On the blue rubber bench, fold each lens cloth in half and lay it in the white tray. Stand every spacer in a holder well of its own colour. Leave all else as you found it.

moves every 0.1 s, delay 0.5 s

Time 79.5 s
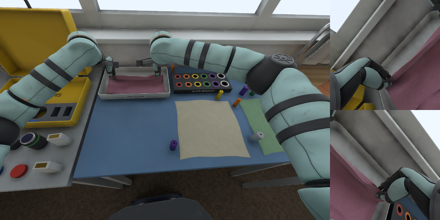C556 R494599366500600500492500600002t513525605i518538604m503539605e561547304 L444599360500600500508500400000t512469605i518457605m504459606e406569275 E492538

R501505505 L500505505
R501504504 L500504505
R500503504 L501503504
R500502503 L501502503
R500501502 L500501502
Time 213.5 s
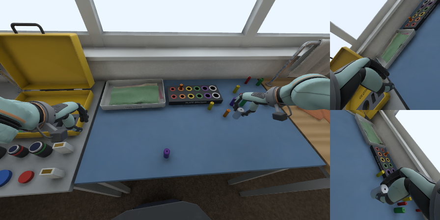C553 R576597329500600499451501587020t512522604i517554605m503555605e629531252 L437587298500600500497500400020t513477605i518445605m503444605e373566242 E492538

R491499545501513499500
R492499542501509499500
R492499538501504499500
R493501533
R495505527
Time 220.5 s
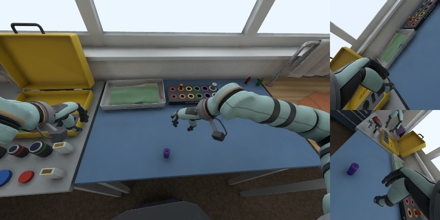C553 R516602303500600501406500534038t512514605i518564606m503565605e609569284 L437587298500600500497500400020t513477605i518445605m503444605e373565242 E492538

R495517492
R499519497
R501516498
R501513499e501514492
R500509499
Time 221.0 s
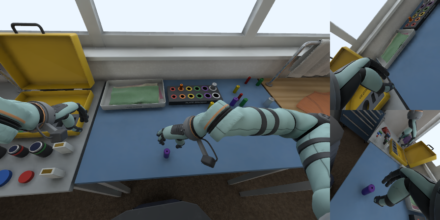C553 R506603288500600500404500530038t512514605i518564606m503565605e599575290 L437587298500600500497500400020t513477605i518445605m503444605e373565242 E492538

R500504499
hold
hold
hold
Rt500506500i500494500m501495500
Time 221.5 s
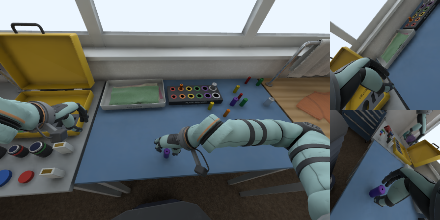C553 R505612287500600500404500530038t512514605i518564606m503565605e599582286 L437587298500600500497500400020t513477605i518445605m503444605e373565242 E492538

hold
Rt500506500i500494500
Rt500505500i500494500m500495500
Rt500505500i500494500m500495500
Rt500505500i500494500
Rt500505500i500493500m500495500
Rt500500499i500499499m500495500
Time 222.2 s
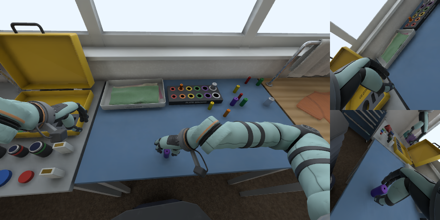C553 R505613287500600500404500530029t512519605i518560606m504561605e600582286 L437587298500600500497500400020t513477605i518445605m503444605e373565242 E492538

Rm500495500
Rm500495500
Rt501507499i500494499m500501500
Rt501512498i500491499m500500499
Rt501509499i500494499m500501499
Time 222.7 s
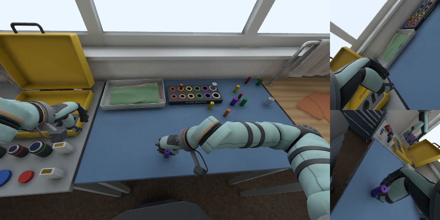C553 R505613287500600500404500530019t512523605i518554606m504555605e600582286 L437587298500600500497500400020t513477605i518445605m503444605e373565242 E492538

Rt501508498i499494498m500499499
Rt501509498i499493498m500498499
Rt501510498i499492498
hold
R500497499
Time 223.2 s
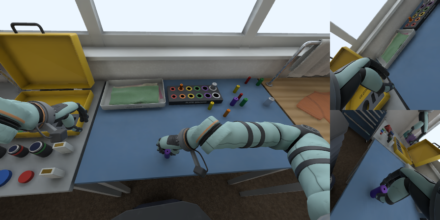C553 R505613287500600500404500530018t512523604i518553606m504553605e600582286 L437587298500600500497500400020t513477605i518445605m503444605e373565242 E492538

R500492499
R501486499t501510497i499491497
R501481499
R500477499t502511497
R500473500t502512497i500490497m500497499
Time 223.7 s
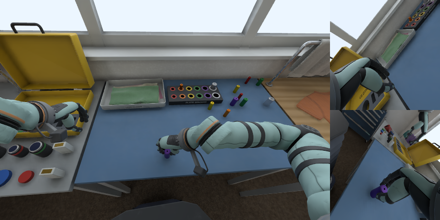C553 R505613287500600500404500530017t512523605i518553606m504553605e599582286 L437587298500600500497500400020t513477605i518445605m503444605e373565242 E492538

R504474506500501500500t502513497
R511479517500503500500
R517487527500507500500m500498499
R521494533500513500500
R523498537500517500500
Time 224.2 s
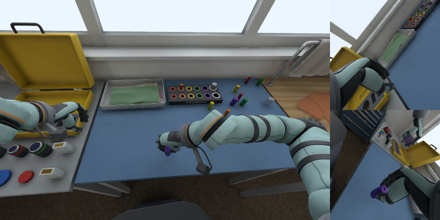C553 R505604287500600500404500530017t512523604i517553606m504553605e599574290 L437587298500600500497500400020t513477605i518445605m503444605e373565242 E492538

R523499537500518500500e513497489
R523499537501518500500
R523499537501518500500
R523499537501518500500
R522498537501518499500
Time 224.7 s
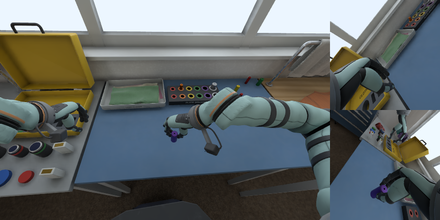C553 R513597300500600500410500544017t512524605i519553606m503553605e607565287 L437587298500600500497500400020t513477605i518445605m503444605e373565241 E492538

R523498538500518499500
R523499538501518500500
R522499537501518500500t503512497i499489496
R522499537501518499500
R522498537501518499500
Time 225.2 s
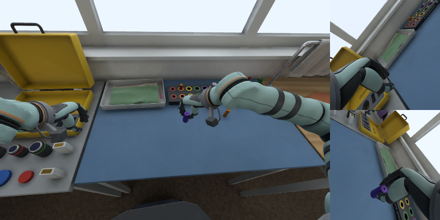C553 R525597322500600500430500571017t512524605i519553606m503553605e612563283 L437587298500600500497500400020t513477605i518445605m503444605e373565241 E492538

R522498537501518500500
R522499536501518500500
R522499535501517499500
R520499533500513499500
R518498531
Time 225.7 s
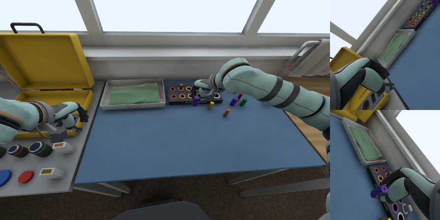C553 R538597343500600500458500591017t512523605i519552606m503553605e611562284 L437587298500600500497500400020t513477605i518445605m503444605e373565241 E492538

R516498529501501500500
R515498526
R513501522
R510506517
R506510511
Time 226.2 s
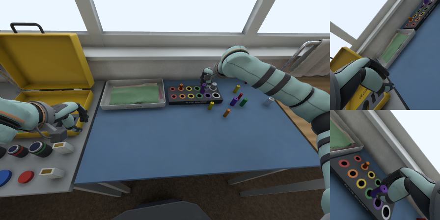C553 R550597363500600499486501599017t512523605i519552606m503553605e606562289 L437587298500600500497500400020t513477605i518445605m503444605e373565241 E492538

R503512505
R501512501
R500511499
R500506498t503512497m500499500
R499501498
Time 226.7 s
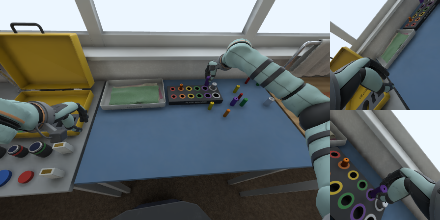C553 R557599376500600499486501599017t512523605i519552606m503553605e601564291 L437587298500600500497500400020t513477605i518445605m503444605e373565241 E492538

hold
hold
R500498499t502510498i498490497
R501499500t502509498i498492497
R501499501
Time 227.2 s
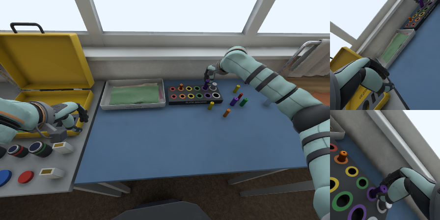C553 R557605377500600500486500599017t512523605i519552606m503553605e601566291 L437587298500600500497500400020t513477605i518445605m503444605e373565241 E492538

R500500500m501500500
R500502499
R500505499
R500506499i500491497m500499500
R500506499t501510497
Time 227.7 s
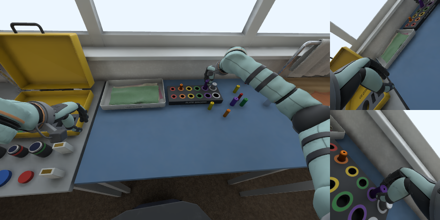C553 R558606378500600500486500599017t513523605i517553606m503553605e601566291 L437587298500600500497500400020t513477605i518445605m503444605e373565241 E492538

R500505498t501511497
R500504498
R500502499
R500500499i500490497
hold
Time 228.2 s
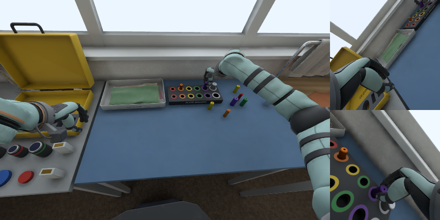C553 R558609378500600500486500599018t513523605i517552605m504553605e600568291 L437587298500600500497500400020t513477605i518445605m503444605e373565241 E492538

hold
Rt501509498i499493498
Rt501503500i499498500m500499500
Rt500499500i500501500m500501500
Rt500499500i500501500m500502500
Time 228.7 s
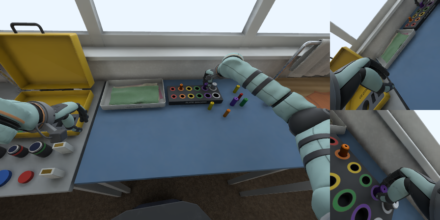C553 R558611377500600500486500599017t512523605i518552605m504553605e600569291 L437587298500600500497500400020t513477605i518445605m503444605e373565241 E492538

Rt500498500i500502500m500503500
Rt500498500i500502500m500503500
Rt500495500i500507500m500506500
Rt500495500i500508500m500506500
Rt501497500
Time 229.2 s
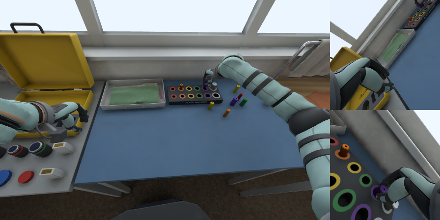C553 R558611378500600500486500599020t512521605i518554606m504554605e600569291 L437587298500600500497500400020t513477605i518445605m503444605e373565241 E492538

hold
hold
hold
hold
hold
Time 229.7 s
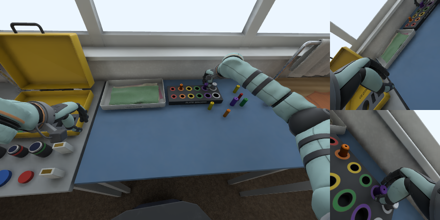C553 R558611378500600500486500599032t512517605i518562606m504561605e600569291 L437587298500600500497500400020t513477605i518445605m503444605e373565241 E492538

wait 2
R500494499
R500488499
R500481498
R500478495
R501482484
R501488473
R502494467
R502497466
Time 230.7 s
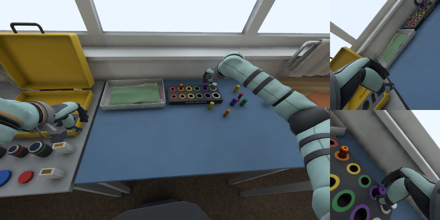C553 R558608378500600500486500599033t513517605i518563606m504562605e601567291 L437587298500600500497500400020t513477605i518445605m503444605e373565241 E492538

R501499466
R501499465
R501499465
R501501467
R501510476
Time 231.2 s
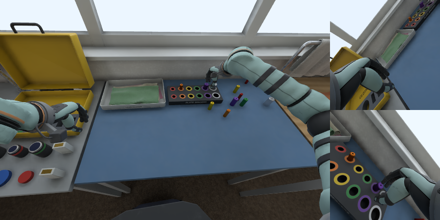C553 R558601366500600501486499599033t513517605i518563606m504562605e610563284 L437587298500600500497500400020t513477605i518445605m503444605e373565241 E492538

R501519486
R501521494
R500518498
R500513499
R500509498
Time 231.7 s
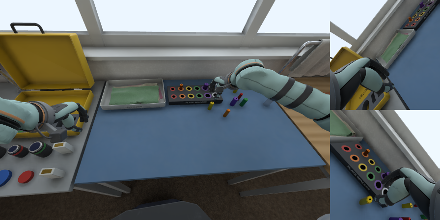C553 R559602348500600501486499599033t513517605i518563606m504562605e619560275 L437587298500600500497500400020t513477605i518445605m503444605e373565242 E492538

R500504499
hold
hold
hold
Rt500508500i500493500m500495500
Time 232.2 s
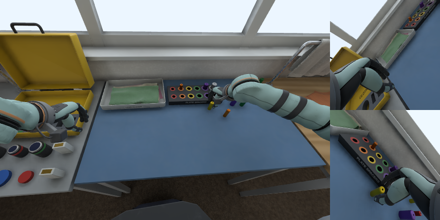C553 R559613346500600500486500599033t513517605i518563606m504562605e619565274 L437587298500600500497500400020t513477605i518445605m503444605e373565241 E492538

hold
Ri500492500m500495500
Rt500506499i500492499m499495499
Rt500506500i500492500m499495500
Ri500493500m500495500
Rt500499499i499499499m500495500
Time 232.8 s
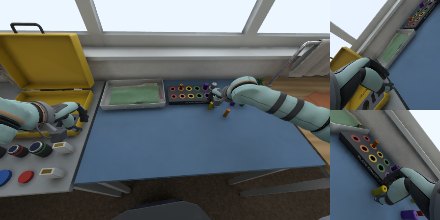C553 R559614346500600500486500599025t513521605i518558606m504558605e619565274 L437587298500600500497500400020t513477605i518445605m503444605e373565241 E492538

Rt500499499i499500499m500495500
Rm500495500
Rt500504499i500496499m500501500
Rt501510498i500493498m500500499
Ri500494499
